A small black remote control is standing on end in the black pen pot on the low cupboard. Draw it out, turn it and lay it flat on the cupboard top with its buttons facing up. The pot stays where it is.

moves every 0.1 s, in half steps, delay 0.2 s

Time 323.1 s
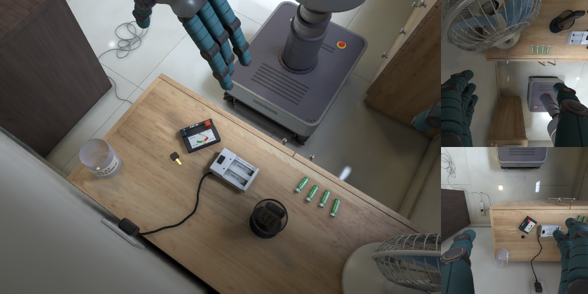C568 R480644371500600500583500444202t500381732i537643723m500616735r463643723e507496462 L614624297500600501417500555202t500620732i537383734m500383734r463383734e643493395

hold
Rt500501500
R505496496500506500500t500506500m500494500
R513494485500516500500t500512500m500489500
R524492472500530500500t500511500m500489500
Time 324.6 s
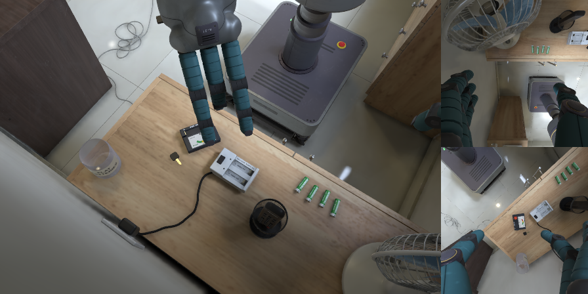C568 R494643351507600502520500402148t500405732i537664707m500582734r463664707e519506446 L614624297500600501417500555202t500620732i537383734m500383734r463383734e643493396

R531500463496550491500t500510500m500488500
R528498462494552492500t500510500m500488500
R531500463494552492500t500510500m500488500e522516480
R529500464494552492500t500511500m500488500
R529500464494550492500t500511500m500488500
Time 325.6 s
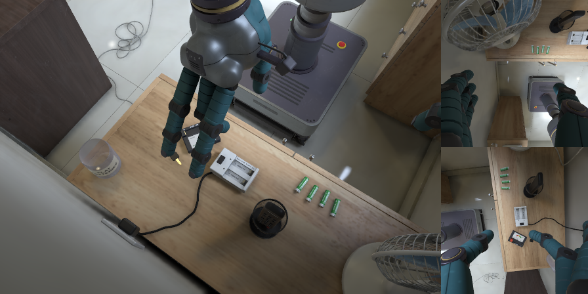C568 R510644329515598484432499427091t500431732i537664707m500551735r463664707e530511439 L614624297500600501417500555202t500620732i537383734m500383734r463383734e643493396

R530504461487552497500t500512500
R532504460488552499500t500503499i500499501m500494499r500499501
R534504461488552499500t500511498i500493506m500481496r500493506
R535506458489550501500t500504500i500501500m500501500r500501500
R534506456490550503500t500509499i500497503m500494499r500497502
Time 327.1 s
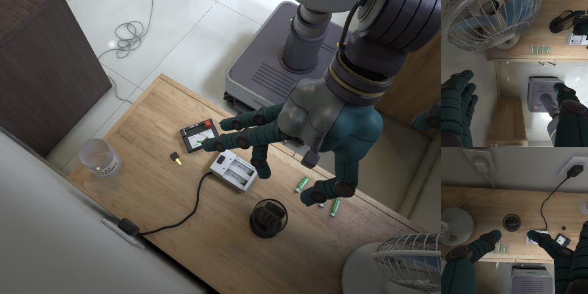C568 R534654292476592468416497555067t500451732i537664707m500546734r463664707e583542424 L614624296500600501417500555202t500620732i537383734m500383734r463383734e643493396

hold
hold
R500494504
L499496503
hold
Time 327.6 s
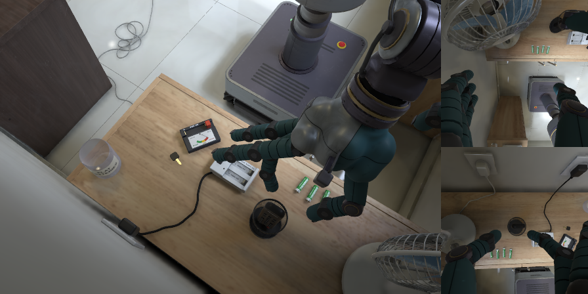C568 R537656287473591468418496557067t500451732i537664707m500546734r463664707e583550422 L614623297500600501417500555202t500620732i537383734m500383734r463383734e643493396

R496494506
R497492508
hold
hold
hold
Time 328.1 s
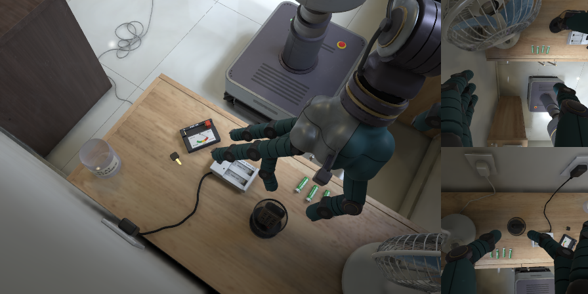C568 R537656287473591467418496557067t500451732i537664707m500546734r463664707e583549423 L614624296500600501417500556202t500620732i537383734m500383734r463383734e643493396

R489514501
R479530497
R472548494499500498500
R478552491
R482556491
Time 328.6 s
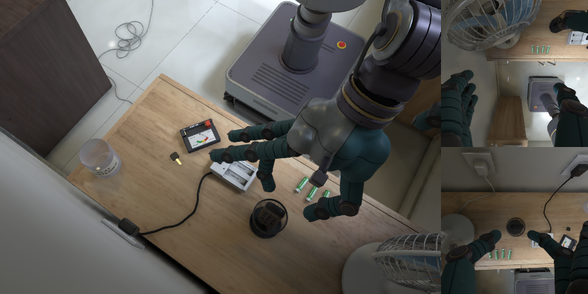C568 R535659287473591468418496557067t500451732i537664707m500546734r463664707e582551422 L614623297500600501417500556202t500620732i537383734m500383734r463383734e643493396

R488556493
R488548495
R492536497
R496518502
hold
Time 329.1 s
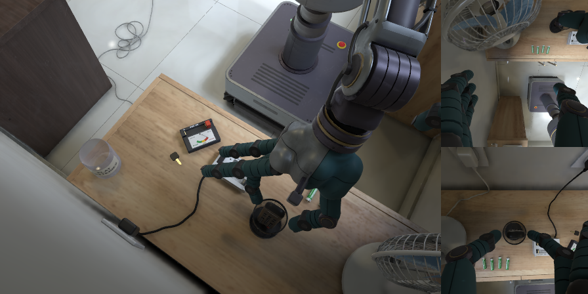C568 R531673284474591468418496557067t500451732i537664707m500546734r463664707e575564418 L614624297500600501417500555202t500620732i537383734m500383734r463383734e643493396

hold
hold
R497496504
hold
hold
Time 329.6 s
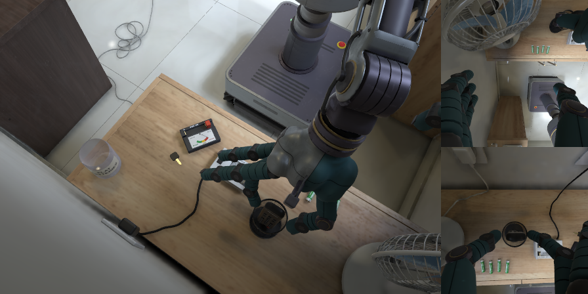C568 R530676284474591467418497557067t500451732i537664707m500546734r463664707e574565418 L614623297500600501417500556202t500620732i537383734m500383734r463383734e643493396

hold
hold
R501492506
hold
R500492504
hold
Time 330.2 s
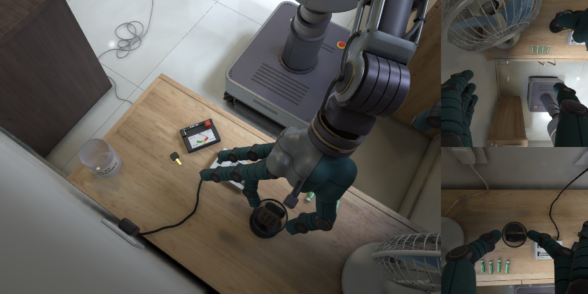C568 R530676283474591467418497557067t500451732i537664707m500546734r463664707e574565418 L614624297500600501417500555202t500620732i537383734m500383734r463383734e643493396

hold
hold
R500498504500498500500t500505500m500496500
R500500504
R497500504t500505500m500496500
Rt500505500m500496500
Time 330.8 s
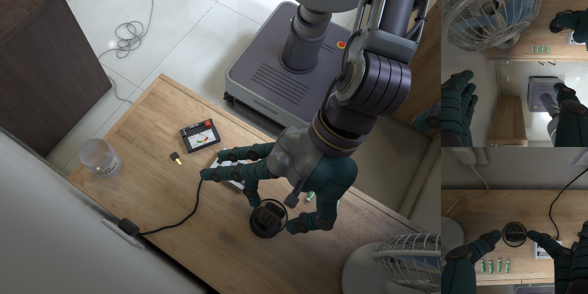C568 R530676283474591467418497557067t500451732i537664707m500546734r463664707e574565418 L614624297500600501417500555202t500620732i537383734m500383734r463383734e643493396

R498496505t500505500m500496500
Rt500505500m500496500
Rt500505500m500496500
Rt500505500m500496501
Rt500505500m500496501
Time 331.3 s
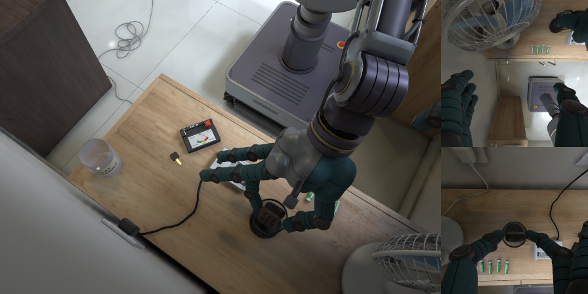C568 R530677283474591467417497556052t500459732i537664707m500539734r463664707e574565418 L614624297500600501417500555202t500620732i537383734m500383734r463383734e643493396

R500494504t500505500m500496500
R500482504t500505500m500494500
R500464504t500502499m500495498e499506498
R499438503t500507497i500496504m500487496r500496504e498490501
R500420504t500512496i500490508m500480493r500490508
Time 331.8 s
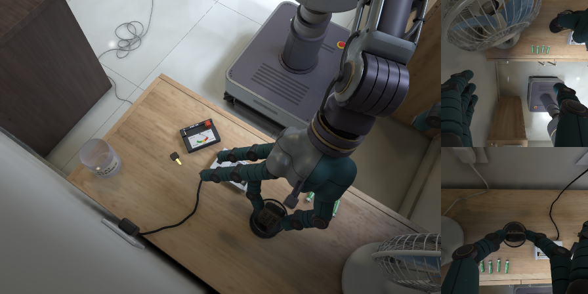C568 R530676284474591467417497556043t500464732i537664707m500536735r463664707e574565418 L614624296500600501417500555202t500620732i537383734m500383734r463383734e643493396

R498400505t500513495i500488510m500480493r500488510
R495388509501500502500t500513496i500490508m500480494r500490508
R477390520497500504500i500490508r500490508
R453404541494498505500i500490507r500490507
R431432559490496507500i500489507r500489507
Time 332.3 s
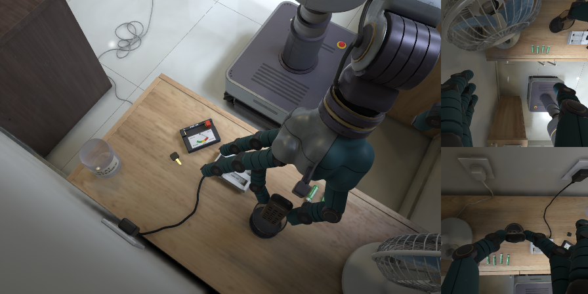C568 R530656284474590466417497556040t500465731i537653716m500534734r463653716e577552421 L614624297500600501417499555202t500620732i537383734m500383734r463383734e643493396

R420454568487494509500
R412476575487496509500i500492505r500492505
R406484577487496511500i500492505r500492505
R406492580489498510500
R407498579488498508500
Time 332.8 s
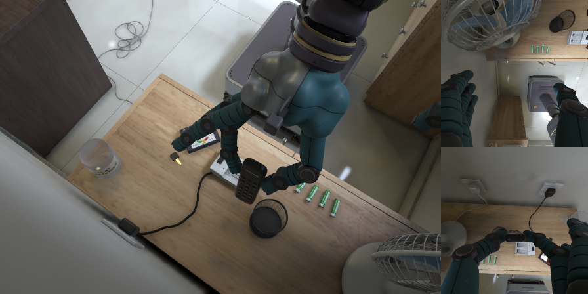C568 R514641296471585455415498552040t500465731i537640725m500534734r463640725e580525431 L614623297500600501417499555202t500620732i537383734m500383734r463383734e643493395

R405504578490498507500
R403510579490496507500
R405518578491496504500
R406524580489496505500
R408528576487496504500e341486534
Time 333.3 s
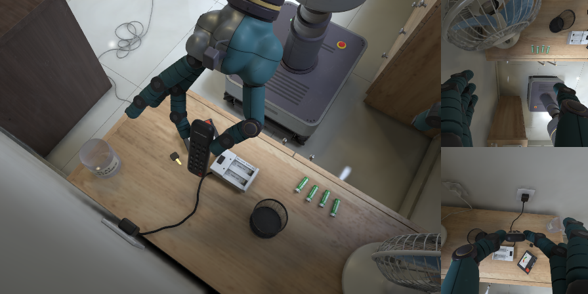C568 R490642315466576444413497549040t500465731i537633729m500534734r463633729e561505440 L614624297500600501417499556202t500620732i537383734m500383734r463383734e643493395

R412534574487494504500e344504532
R416544570486494503500e348522530
R417554567486494503500e352540526
R424568562486494503500e361560517
R430578557487494504500e375574508
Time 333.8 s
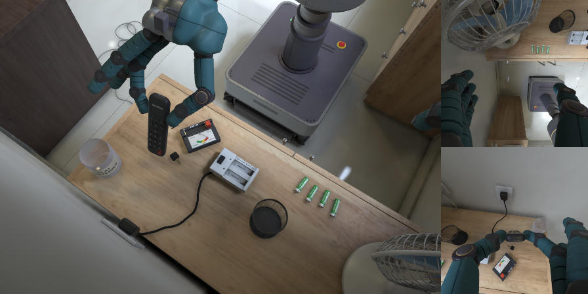C568 R467650333464566434411496545040t500465731i537633729m500534734r463633729e524500450 L614623297500600501417500556202t500620732i537383734m500383734r463383734e643493395

R443586548488494503500e397588495
R459588538489496501500e418594487
R475576526491496500500e431586491
R484558517
R492532511498500501500
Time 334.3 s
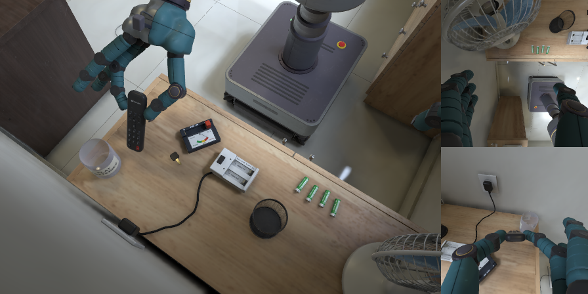C568 R451669345465557426409497541040t500465731i537633729m500534734r463633729e497517451 L614624297500600501417500556202t500620732i537383734m500383734r463383734e643493395

hold
R499498503500500500500
R499496503
hold
R502504508 L497496504
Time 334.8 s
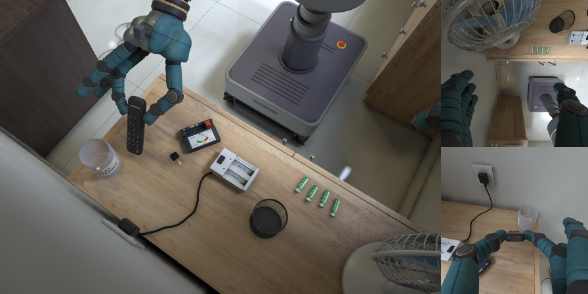C568 R449677347465555424409498540040t500465731i537633729m500534734r463633729e490525450 L614624297500600501417500556202t500620732i537383734m500383734r463383734e643493395

R507518519
R511530532
R515532544
R518530549502500499500
R518532549505500497500
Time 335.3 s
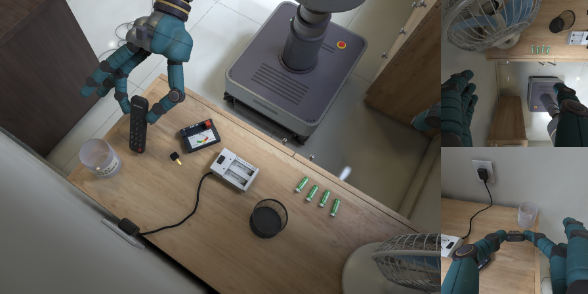C568 R450681350465555424409498540040t500465731i537633729m500534734r463633729e489527450 L614624297500600501417500555202t500620732i537383734m500383734r463383734e643493395

R518538545509500496500e495516494
R514544538511500495500e497520490
R511548532511500495500e498526487
R509554527511500495500e497534486
R506552522507498496500e496538487
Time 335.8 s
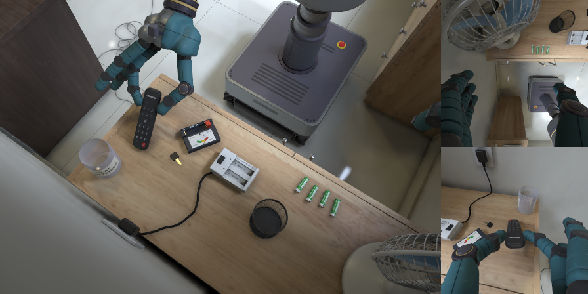C568 R455691360466559427408498540040t500465731i537633729m500534734r463633729e488530449 L614623297500600501417500555202t500620732i537383734m500383734r463383734e643493395

R506548517505498497500
R504542513
R502530508
R500522504
hold
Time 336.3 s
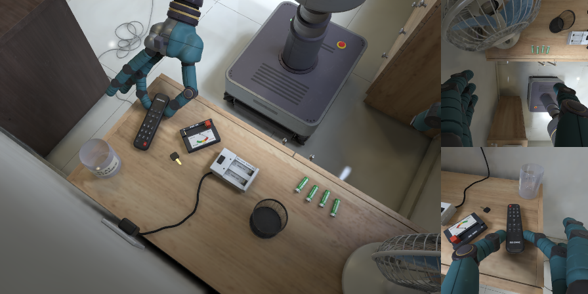C568 R456704365468564430408498539040t500465731i537633729m500534734r463633729e486539447 L614624297500600501417500555202t500620732i537383734m500383734r463383734e643493395

R500506504
hold
hold
R500504504t500510497m500484495
R500502504t500504499m500494498
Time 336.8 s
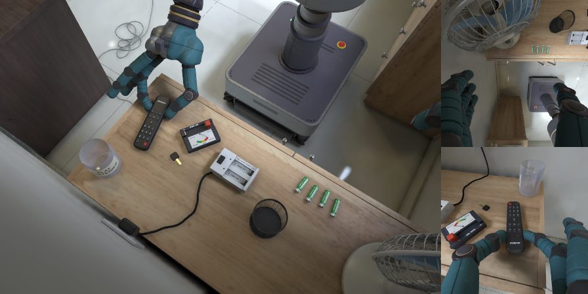C568 R456706365469563429408499539040t500466731i537633729m500534734r463633729e485542447 L614624297500600501417500555202t500620732i537383734m500383734r463383734e643493395

R502500504t500499500m500501500
Rm500501500
Rt500498500m500501500
Rt500497500m500501500
R502490504t500493500i500504498m500504499r500504498
R503476505t500485501i500517489m500510500r500517489
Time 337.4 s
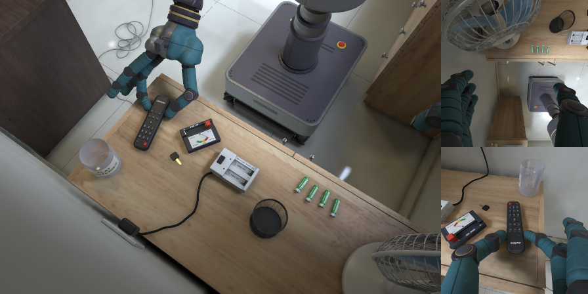C568 R456706365469564430408498539044t500465731i537633729m500537735r463633729e485541447 L614624297500600501417500555202t500620732i537383734m500383734r463383734e643493395

R503452505t500480501i500517489m500515500r500523484
R504434507t500480500i500515489m500517500r500520485e515446513
R507416514t500481500i500515489m500518500r500515488e519428520
R513402522t500485500i500514489m500514500r500510492
R520396537i500511491r500507494
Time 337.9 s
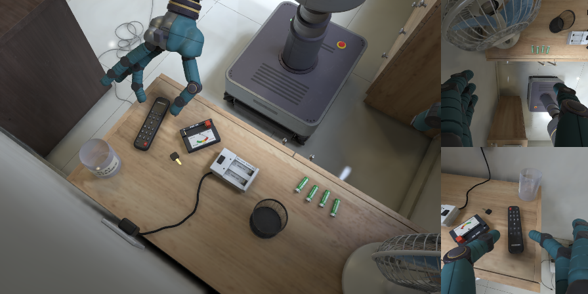C568 R457697366469564430408498539080t500445732i537650718m500553735r463655714e487534449 L614624297500600501417500555202t500620732i537383734m500383734r463383734e643493395

R527402547i500506495 L500496504
R531418554e520428541
R530438552m500501500r500505496
R528458544
R521472534r500505495
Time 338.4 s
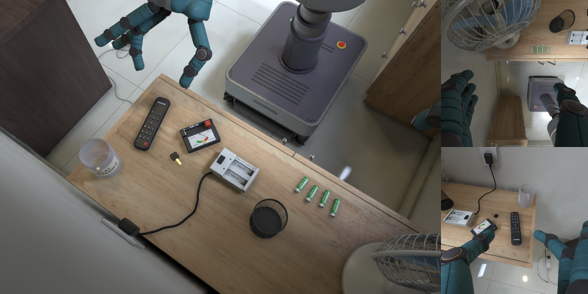C568 R464674377468564430408498539103t500433732i537664707m500564735r463659711e492511459 L614623297500600501417499555202t500620732i537383734m500383734r463383734e643493395

R512484521r500501499
hold
hold
R499498503
hold
